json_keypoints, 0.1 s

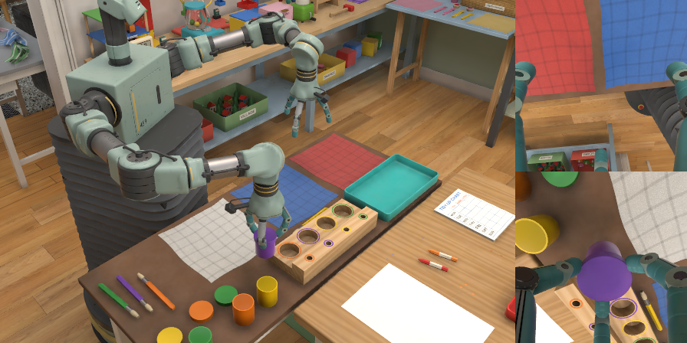R 581 -228 122, 0 0 -100, -19 98 0, 52, tips 0 -31 146, 32 18 146, -28 18 146. L 521 232 202, 0 0 -100, 0 -100 0, 142, tips 0 82 147, 71 -41 147, -71 -41 147. Base. Camera 943 -1102 1009, -33 74 -59, 92 40 -1
{"right": {"points": [581.0, -228.1, 242.2, 587.5, -263.2, 122.2, 573.7, -193.0, 122.3], "thumb": [0.0, -30.9, 145.8], "index": [31.9, 18.4, 146.1], "middle": [-28.3, 18.0, 145.6]}, "left": {"points": [520.9, 232.1, 321.6, 520.6, 151.0, 201.6, 520.5, 313.1, 201.6], "thumb": [0.0, 82.0, 146.6], "index": [71.1, -41.0, 146.5], "middle": [-71.1, -41.0, 146.5]}, "base": [0.0, 0.0, 0.000]}

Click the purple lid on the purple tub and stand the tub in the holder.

{"right": {"points": [579.8, -227.5, 243.6, 585.0, -255.4, 123.5, 574.1, -199.6, 123.6], "thumb": [0.0, -8.1, 136.8], "index": [0.3, 0.9, 131.1], "middle": [1.5, 2.6, 130.7]}, "left": {"points": [519.5, 232.7, 322.1, 519.4, 151.7, 202.1, 519.4, 313.8, 202.1]}, "base": [4.2, 6.9, -0.001]}
